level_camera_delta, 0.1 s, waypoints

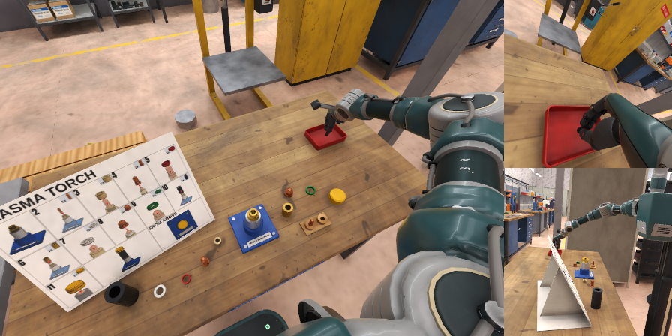R 300 605 648, 0 100 0, 19 0 98, 3, tips 16 37 124, 24 53 125, 7 56 125, -10 43 56, -22 42 51. Base. Head -24 53. Camera 658, 0 80 60, 100 0 0

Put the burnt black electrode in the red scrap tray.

R499503500500499500497t499511497i499498499m499491496r500499501l501498502 B500500500 E502497
